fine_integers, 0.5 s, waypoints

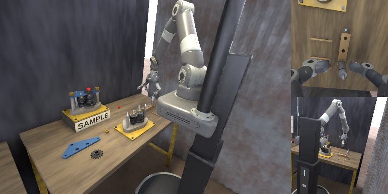R 476 -242 192, 3 1 -100, 99 10 3, 39, tips 0 -32 158, 30 123 159, 0 30 160, -30 124 157. Base. Camera -159 665 589, 56 -74 -37, -77 -63 9
47611,-24180,19216,20925,23169,393,3868,0,-3240,15769,3034,12272,15883,0,2958,16039,-3034,12429,15693,0,0,0

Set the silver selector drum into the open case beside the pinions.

50597,-32856,16416,20905,23068,379,3869,0,-3245,15779,3034,12514,15647,0,2971,16030,-3034,12437,15684,-1,-3,-4
